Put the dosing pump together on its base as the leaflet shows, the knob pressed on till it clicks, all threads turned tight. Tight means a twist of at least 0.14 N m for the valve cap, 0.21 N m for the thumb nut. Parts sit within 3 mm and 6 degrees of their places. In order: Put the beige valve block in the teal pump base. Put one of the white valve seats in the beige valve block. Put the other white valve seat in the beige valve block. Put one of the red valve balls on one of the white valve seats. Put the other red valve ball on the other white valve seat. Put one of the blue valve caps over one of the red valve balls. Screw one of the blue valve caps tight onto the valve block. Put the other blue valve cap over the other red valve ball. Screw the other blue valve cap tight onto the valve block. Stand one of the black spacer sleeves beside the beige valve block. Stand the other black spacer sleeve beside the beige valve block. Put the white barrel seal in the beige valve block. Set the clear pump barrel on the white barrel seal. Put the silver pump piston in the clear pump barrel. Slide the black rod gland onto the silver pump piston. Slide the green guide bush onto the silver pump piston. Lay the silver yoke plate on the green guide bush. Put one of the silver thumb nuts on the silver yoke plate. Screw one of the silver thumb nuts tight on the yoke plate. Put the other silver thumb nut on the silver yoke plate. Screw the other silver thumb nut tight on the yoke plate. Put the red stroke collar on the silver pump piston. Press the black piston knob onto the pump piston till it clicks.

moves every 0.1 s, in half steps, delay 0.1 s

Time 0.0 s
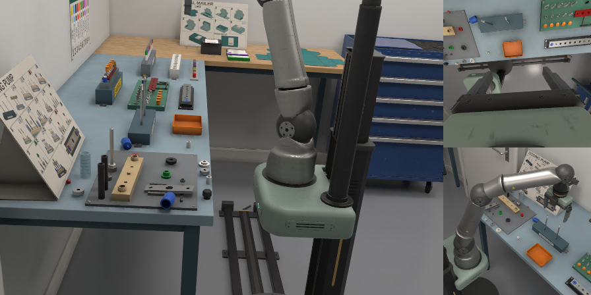C522 R475551676500600500496500600110e536526619

hold
R500496500
R500484500e500484500
R500468500e500466500
R500456500e500458500
R500448500e495460504
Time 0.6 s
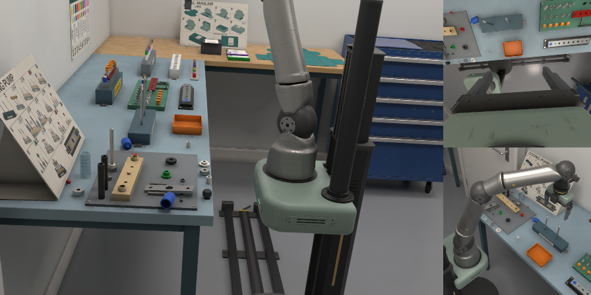C522 R475546676500600500496500600110e536523619

R500452500e497460503
R500458500e500460500
R500462500e502460499
R500460500e500460500
R500462500e500460500
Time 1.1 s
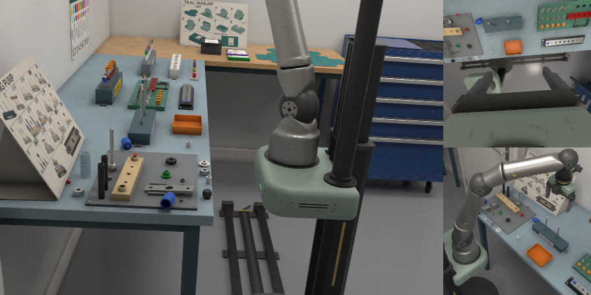C522 R475534676500600500496500600110e536512619

R500464500e502460499
R500472500e505458496
R500486500e505470494
hold
hold
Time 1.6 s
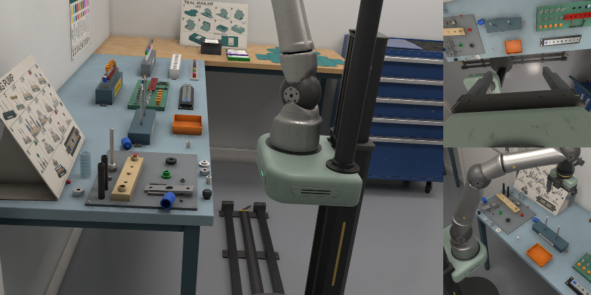C522 R475526676500600500496500600110e536501619

hold
hold
hold
B500493500
B500480500
B500465500
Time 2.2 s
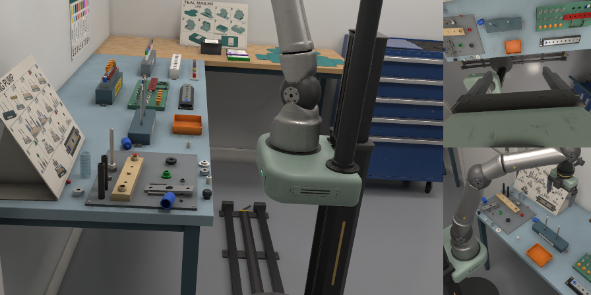C522 R475526676500600500496500600110e536501620

B500453500
B500447500
B500448500
B500454500
B501466500
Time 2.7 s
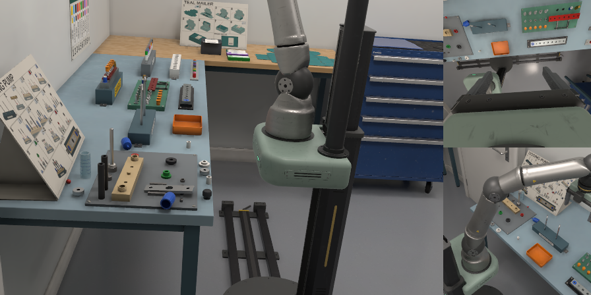C522 R474527705500600500496500600110e535501645

B501482500
hold
hold
hold
hold
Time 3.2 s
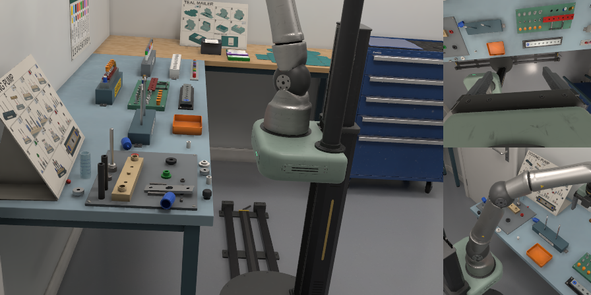C522 R473526711500600500496500600110e535501654

hold
hold
hold
R498508486500496500500
R495518470500492500496
R493530448500486500500
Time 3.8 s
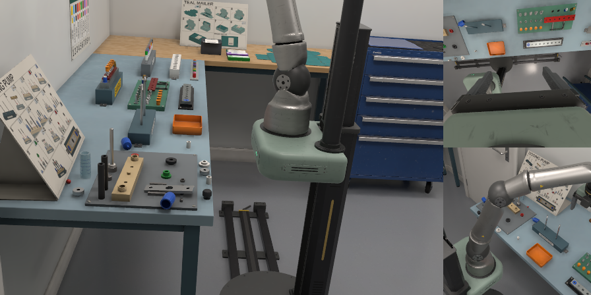C522 R473528709500600500494500600109e536501653

R489542430500480500496
R487552414500476500500
R486558404500474500495
R484560400500472500500
R484558400500472500496
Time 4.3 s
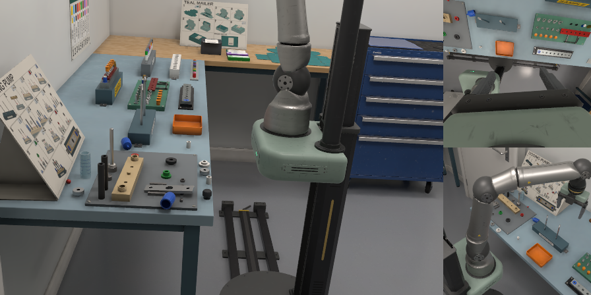C522 R469542687500600500473500596097e545497643

R483558403500472500500
R485560402498472501496
R485560402498472501500
R485560402500472500496
R483560401500472500500
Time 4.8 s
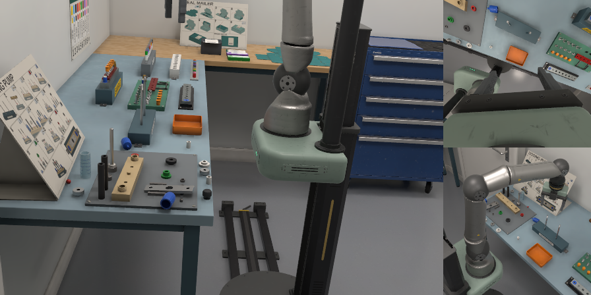C522 R465557663500600500451500587089e552496636

R483560403500472500496
R485560402498472501500
R485560402498474501496
R485560402500474500500
R483560403500472500496
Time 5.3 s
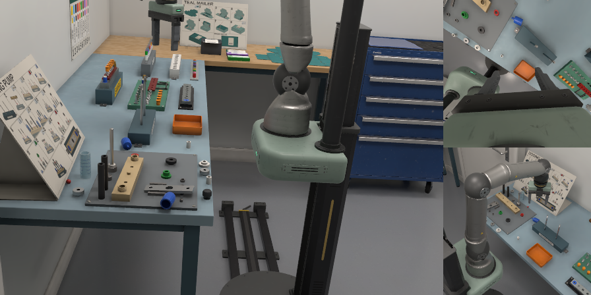C522 R460575632500600500428500569077e549496635

R483558403498472501500
R485558402498472501496
R485560402500472500500
R485560402500472500496
R483560401498472501500
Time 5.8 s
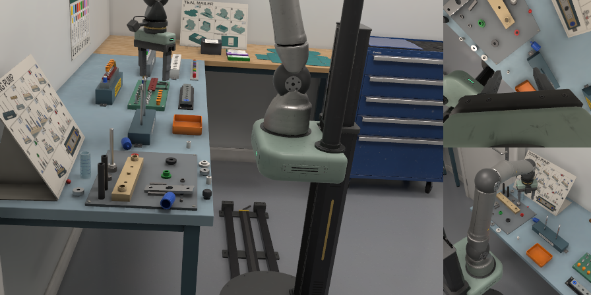C522 R456592605501600501412500547065e536499633

R484560400498472501496
R485560402500472500500
R483560403501472502495
R485560402499472502500
R486560404498474501497
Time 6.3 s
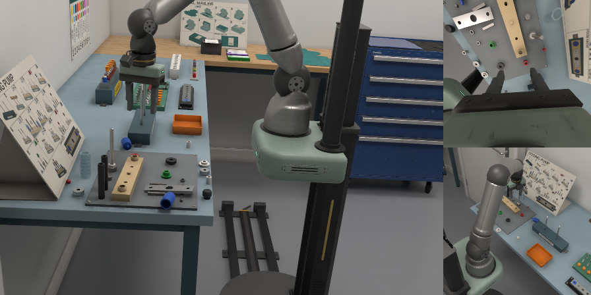C522 R451609577500600501402500521056e517506625

R486562412500476500500
R488566424500478500500
R491572444498484501500
R494574466498490501500
R495558485
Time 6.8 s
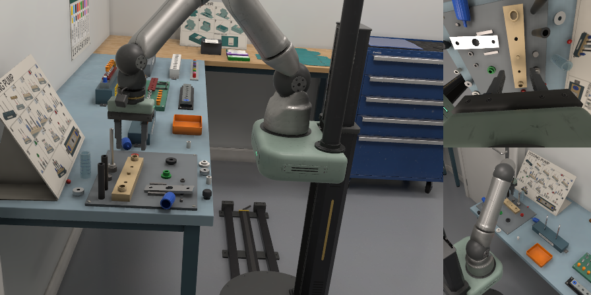C522 R448628557501600500400501501053e501519613

R499538496
R502520499
R500510500
R500502500
hold
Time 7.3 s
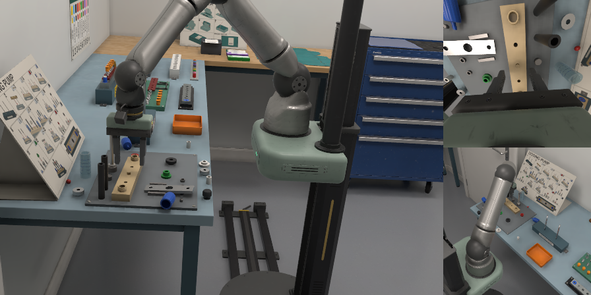C522 R448636556500600500400500501053e497524610

hold
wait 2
R500512500
R498528499
R498538499
R499538498
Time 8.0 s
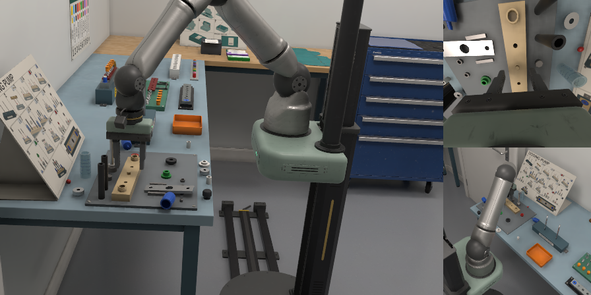C522 R447640556500600500400500501053e495525609

R500532500e485516498
R500522500
R499510502
hold
hold
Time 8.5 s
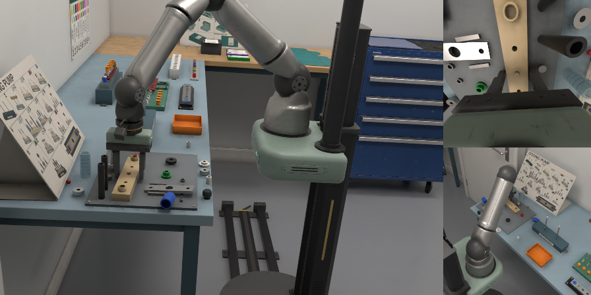C522 R447646556500600500400500501053e492529608

R500500500500500500460
R500500500500500500460
R500500500500500500460
R500500500500500500490
R500500500500500500490
R500500500500500500490
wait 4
R500484500
R501464502
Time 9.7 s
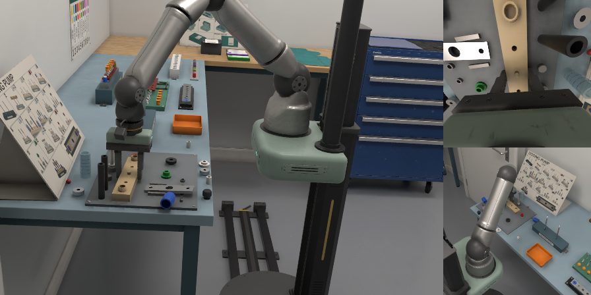C522 R447646556500600500400500501043e492529608

R502436514
R503418530
R506420561
R510432587500498500500
R512442601
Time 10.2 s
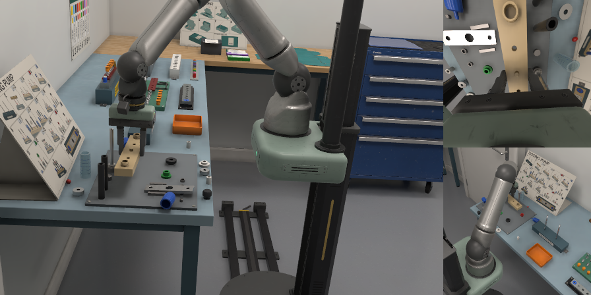C522 R448629563500600500400500501043e500519616

R513448607
R514452609500498500500
R512452609
R512450609
R512450609501498498500
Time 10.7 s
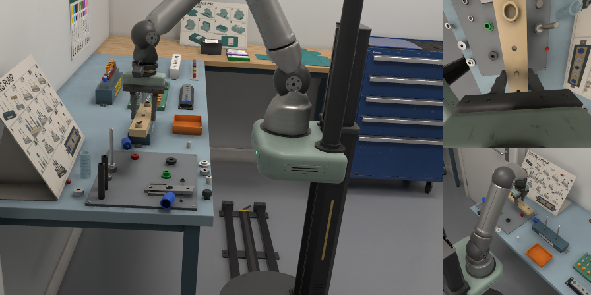C522 R452615592499600499400499499043e517506632

R512450609
R512450609
R512450609
R512452607500498500500
R512452607
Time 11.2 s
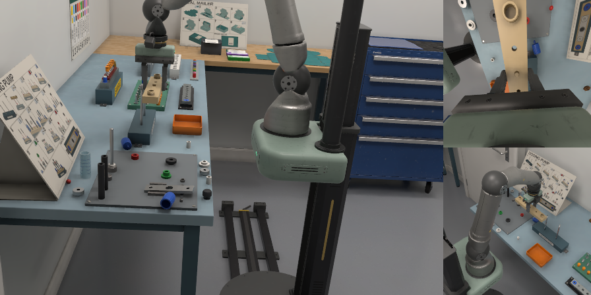C522 R456601623500600500400500498043e534499638

R512452607
R511460599
R510476589502498501500
R508508567
R504534543
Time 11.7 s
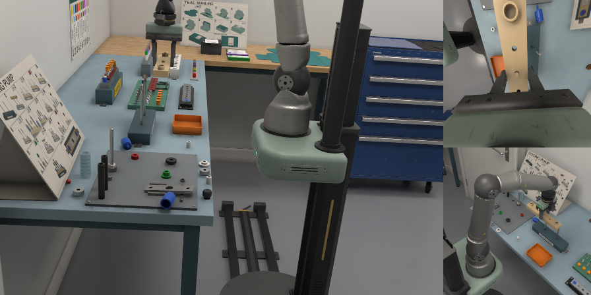C522 R459591651500600500400500496043e542497640

R502540520
R500532506
R500518500500500500500
R500508500
R500502500
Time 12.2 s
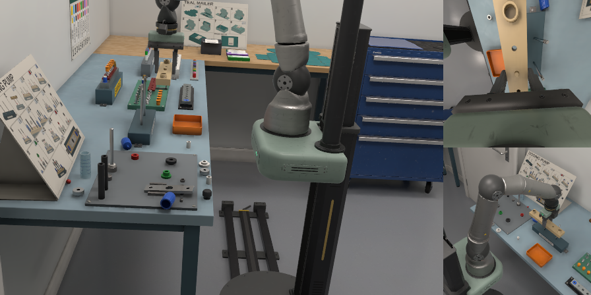C522 R460599657500600500400500496043e539498643

hold
hold
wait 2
R487498500
R472498498
R457498496
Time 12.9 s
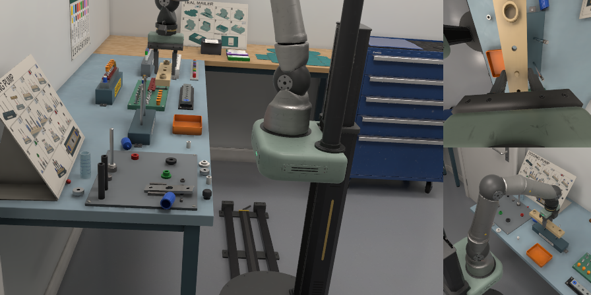C522 R459599657500600500400500496043e538499643

R447498497
R443500498
R447500497
R464506498500500500500
R481512499
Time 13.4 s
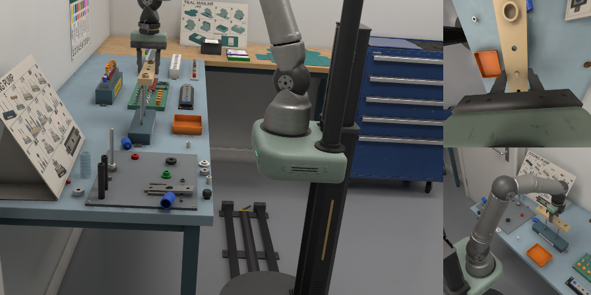C522 R445600656500600500400500496043e526503648

R494510500
hold
hold
hold
hold
R500502500
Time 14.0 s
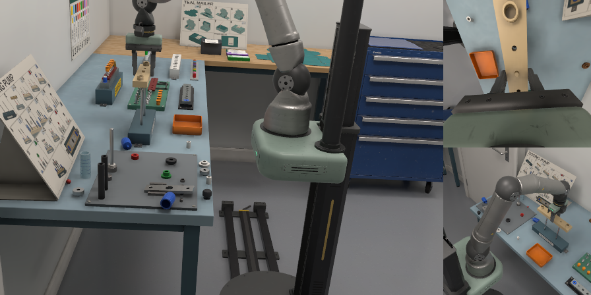C522 R442602656500600500400500496043e524504649

R500506500
R500508500
R500506500
R500506500
R500508500
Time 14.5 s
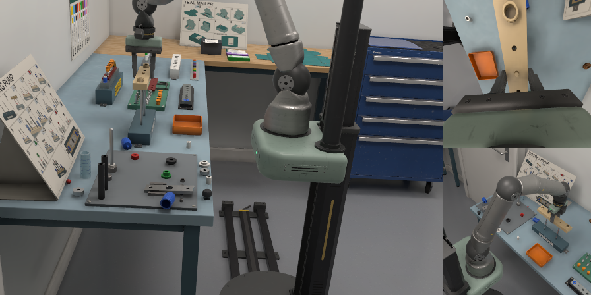C522 R442603656500600500400500496043e523504649

R500508500
R500508500
R500508500
R500508500
R500508500
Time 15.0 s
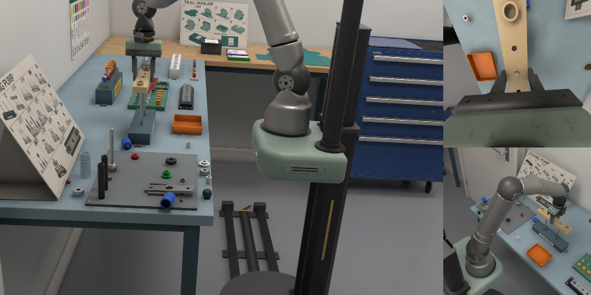C522 R442606656500600500400500496043e522505650

R500510500
R500510500
R500508500
R500498500
hold
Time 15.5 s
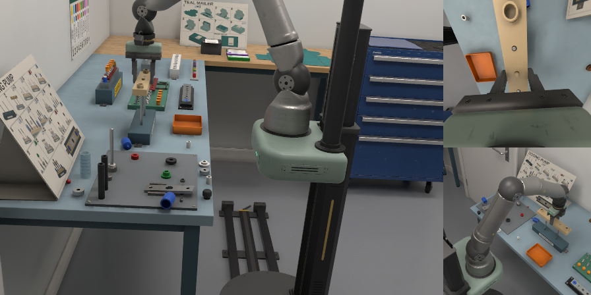C522 R442608656500600500400500496043e521505650

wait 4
R499500496
hold
R500500500
R503500503
R502500499
R498500494
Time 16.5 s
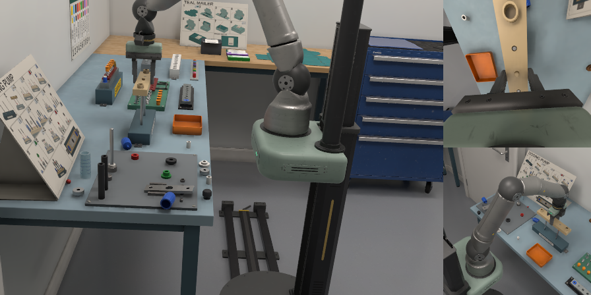C522 R442608656500600500400500496043e521505650

R498500499
R499500502
R500498500
R503498495
R499498498
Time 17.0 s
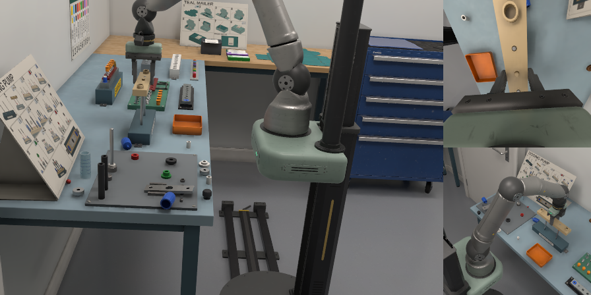C522 R442608656500600500400500496043e521505650

R496498501
R500498500
R503498497
R499500498
R496500499
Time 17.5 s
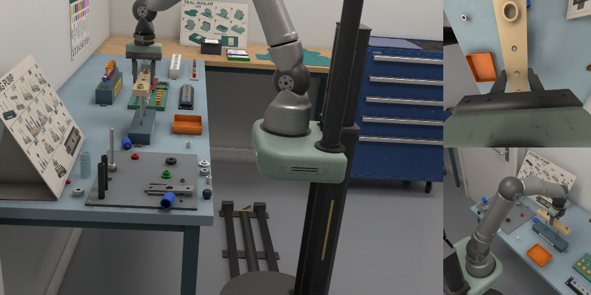C522 R442608656500600501400500496043e521505650

R500498500
R504498501
hold
R499498498
hold
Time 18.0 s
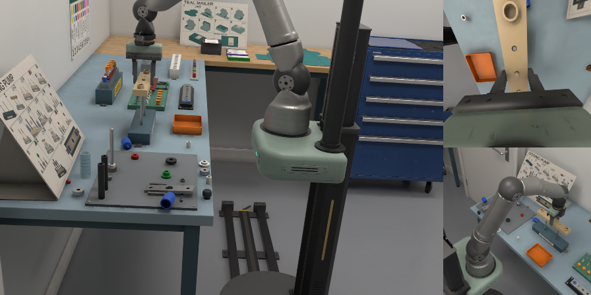C522 R443609656500600500400500496043e521505650

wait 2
R500500500
R500504500
R500506500
R500506500
R500504500
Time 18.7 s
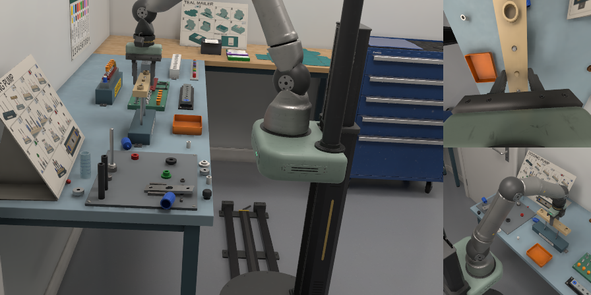C522 R442609656500600500400500496043e520505650

hold
hold
hold
R500512500
R500528500
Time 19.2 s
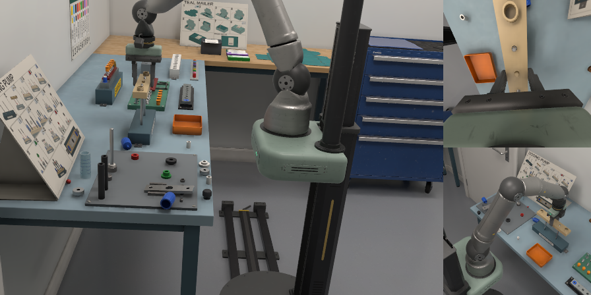C522 R442610656500600500400500496043e520506650

R500542500
R499548498
R499554498
R500554500
R500554500
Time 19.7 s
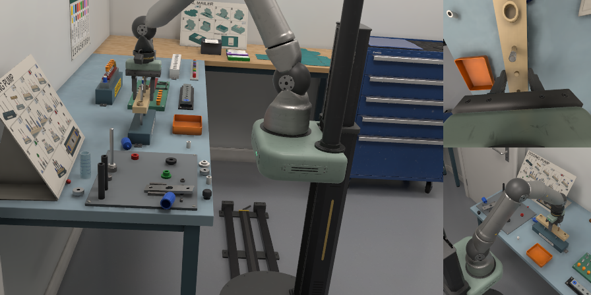C522 R442624656500600500400500496044e514509652

R500552500
R500544500
R500534500
R500522500
R500514500
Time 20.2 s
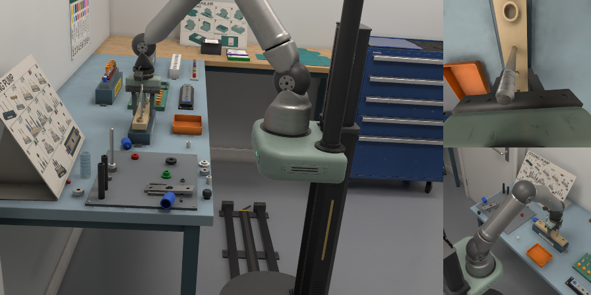C522 R442636656500600500400500496043e507514654

R500506500
R500504500500500500510
hold
hold
hold
hold
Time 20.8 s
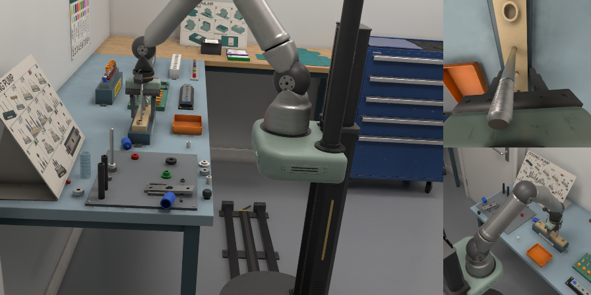C522 R442638656500600500400500496053e506515655

hold
R500484500
R500464500
R500442500
R499426498
R501412498
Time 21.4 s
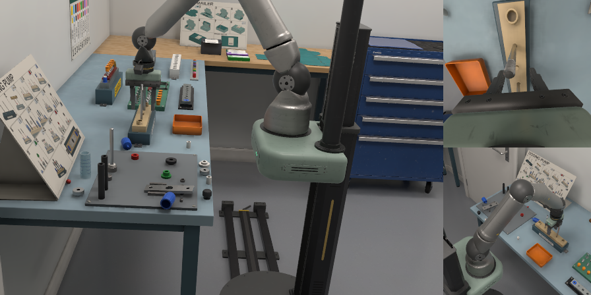C522 R442628656500600500400500496053e510512654

R505402494499502498500
R511398480499504498500
R523404464500508500496
R535424443500512500500
R546450425500516500493
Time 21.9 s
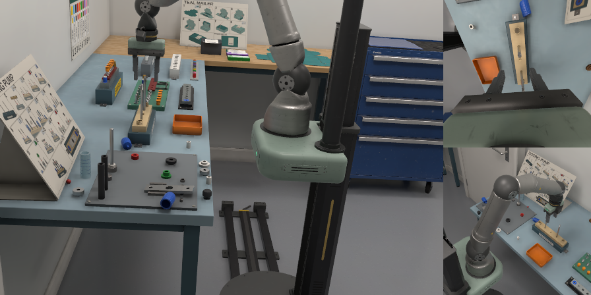C522 R446602650500600500400500501053e525503647

R553482413500518500500
R558504407499520498495
R560520407499520498500
R557526405500520500500
R557528405500520500500
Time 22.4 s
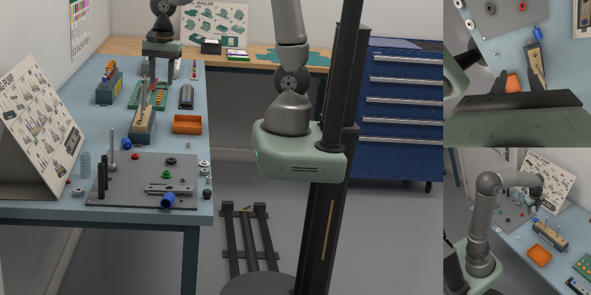C522 R461601625500600501402500519044e538498637

R558530407498520501495
R558530407498520501500
R560528407499520498497
R558530407499520498500
R558530407500520500500
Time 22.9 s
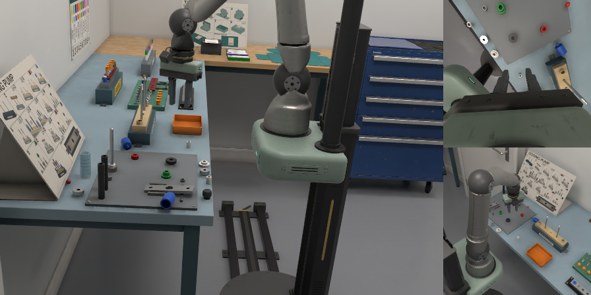C522 R477609599500600501407500537036e543497632

R558530407500520500500
R557530405498520501495
R556534408498520501500
R554538415500520500500
R544552430499516498500
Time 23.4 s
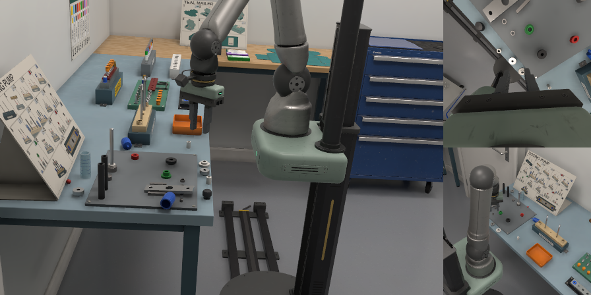C522 R492617576500600501415499553031e538499626

R534564446498512499500
R523574464498508501500
R514574477
R505558490500502500500
R501536498
